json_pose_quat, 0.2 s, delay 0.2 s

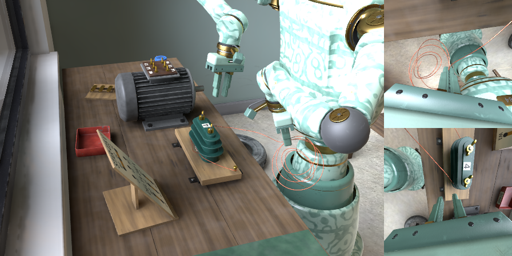R 367 -66 186, 17 7 -98, 96 20 18, 22. L 238 146 111, -31 0 -95, -33 -94 11, 1. Base. Camera 788 1015 716, -25 -83 -49, -96 29 0
{"right": {"position": [0.367, -0.066, 0.186], "rotation": [0.042, 0.626, 0.775, 0.082], "gripper": 0.022}, "left": {"position": [0.238, 0.146, 0.111], "rotation": [0.028, 0.972, -0.175, -0.153], "gripper": 0.001}, "base": [0.000, 0.000, 0.000]}

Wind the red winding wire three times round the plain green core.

{"right": {"position": [0.361, -0.039, 0.159], "rotation": [0.061, 0.505, 0.855, 0.094]}, "left": {"position": [0.237, 0.145, 0.111], "gripper": 0.000}, "base": [0.000, 0.000, 0.001]}
